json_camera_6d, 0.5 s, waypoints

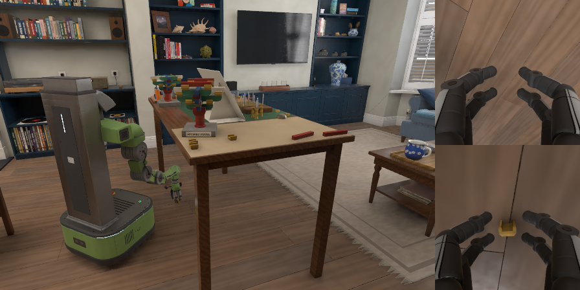R -340 441 2119, 1 95 33, -49 -28 82, 43, tips 18 -29 147, 18 29 147, -18 29 146, -18 -29 147. L -1003 41 2226, 2 94 33, -76 -20 62, 30, tips 18 23 146, 18 -23 146, -18 -23 147, -18 23 147. Base. Camera 1158, -1 -94 -33
{"right": {"position": [-0.340, 0.441, 2.119], "rotation": [-0.871, 0.167, -0.463, -0.492, -0.281, 0.824], "gripper": 0.043, "thumb": [0.018, -0.029, 0.147], "index": [0.018, 0.029, 0.147], "middle": [-0.018, 0.029, 0.146], "ring": [-0.018, -0.029, 0.147]}, "left": {"position": [-1.003, 0.041, 2.226], "rotation": [-0.655, 0.259, -0.710, -0.755, -0.204, 0.623], "gripper": 0.030, "thumb": [0.018, 0.023, 0.146], "index": [0.018, -0.023, 0.146], "middle": [-0.018, -0.023, 0.147], "ring": [-0.018, 0.023, 0.147]}, "base": [0.000, 0.000, 0.000]}

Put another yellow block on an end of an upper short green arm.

{"right": {"position": [-0.340, 0.468, 2.128], "rotation": [-0.864, 0.171, -0.473, -0.503, -0.277, 0.819], "gripper": 0.043, "thumb": [0.018, -0.029, 0.147], "index": [0.018, 0.029, 0.147], "middle": [-0.018, 0.029, 0.147], "ring": [-0.018, -0.029, 0.147]}, "left": {"position": [-1.003, 0.041, 2.226], "rotation": [-0.655, 0.259, -0.710, -0.755, -0.203, 0.623], "gripper": 0.030, "thumb": [0.018, 0.022, 0.146], "index": [0.018, -0.022, 0.146], "middle": [-0.018, -0.023, 0.147], "ring": [-0.018, 0.023, 0.147]}, "base": [0.000, 0.000, 0.000]}
